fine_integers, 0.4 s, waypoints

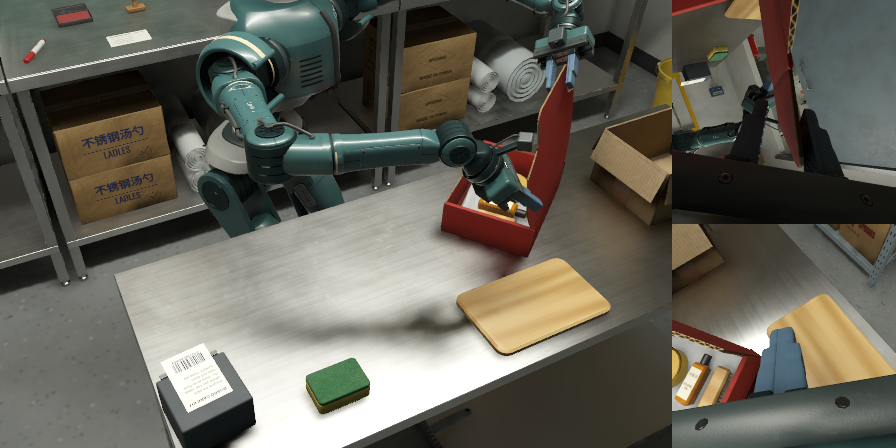R 666 -217 208, 65 40 -65, 52 -85 0, 0. L 624 75 292, 21 -91 -35, 86 1 50, 30. Base. Camera 794 -1239 994, -35 67 -65, 89 46 0
66571,-21682,20803,-25663,-7237,-11761,0,62449,7451,29165,16011,11339,-5140,3014,0,0,0

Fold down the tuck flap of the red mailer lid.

66570,-21683,20801,-25671,-7240,-11762,0,59343,7417,28683,16056,11402,-5320,0,0,-2,3
